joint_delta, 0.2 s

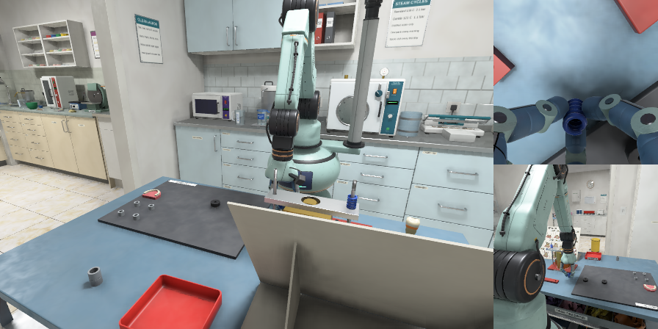R joints -5 29 120 -2 25 76, 412 32 898, 1 -1 -100, 35 -94 1, 14, tips 0 -15 146, 13 7 146, -13 8 146. Torso joints 309. Base. Camera 1071 222 1262, -86 -39 -32, -41 91 0

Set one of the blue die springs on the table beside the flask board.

R503527498511478493486t500506498i492496496m508495496 B500500500
